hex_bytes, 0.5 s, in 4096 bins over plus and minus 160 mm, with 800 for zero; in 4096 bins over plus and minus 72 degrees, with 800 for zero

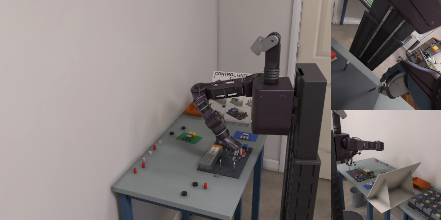R 269 904 1442, 0 100 -1, 90 0 -43, 6, tips 13 29 105, 20 48 105, 5 46 106, -8 36 48, -18 35 43. Base. Camera 992, -2 41 91, 100 5 0

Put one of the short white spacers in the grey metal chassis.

8098078897F779C7FFFFF800800800800800800800800800800800800800800800800800800
